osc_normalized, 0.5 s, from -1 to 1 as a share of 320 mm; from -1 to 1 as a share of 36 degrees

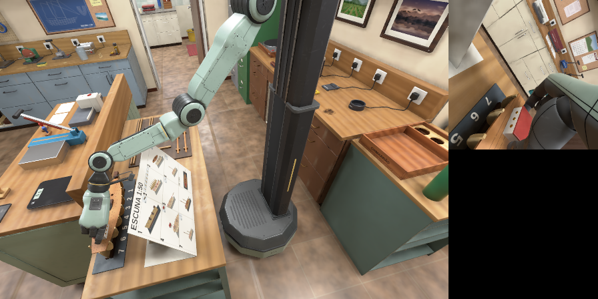R 762 279 111, 42 -2 -91, 5 100 0, 39, tips 19 16 149, 20 95 150, 8 53 80, -14 50 72. Base. Camera 373 736 796, -15 -72 -68, -96 27 -7

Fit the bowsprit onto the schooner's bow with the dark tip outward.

[-0.032, 0.001, 0.124, 0.000, 0.000, 0.000, 0.33, 0.000, 0.000, 0.000, 0.000, 0.003, 0.000, 0.000, -0.002, 0.020, 0.000, -0.003, 0.016, 0.000, 0.000, 0.000]
